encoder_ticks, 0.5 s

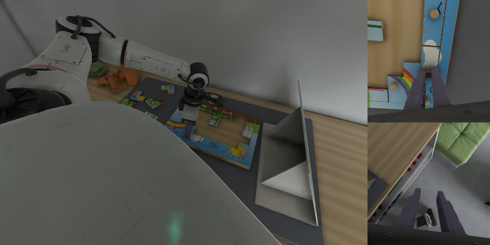R joints 102 63 -74 132 -82 108 98, 360 -271 305, 22 -12 -97, -49 -87 0, 34. L joints 84 74 -106 105 -100 74 -14, 382 417 42, -6 7 -100, -74 -68 -1, 12. Torso joints 381. Base. Head 55 47. Camera 116 65 570, 39 56 -73, 82 -57 0
3214,2764,1208,3549,1119,3281,3164,34,3003,2891,838,3246,916,2892,1890,12,381,0,0,2048,2674,2582

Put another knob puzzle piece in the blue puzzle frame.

3214,2764,1208,3548,1119,3281,3164,34,3001,2890,837,3248,913,2892,1893,0,381,0,0,2048,2674,2582
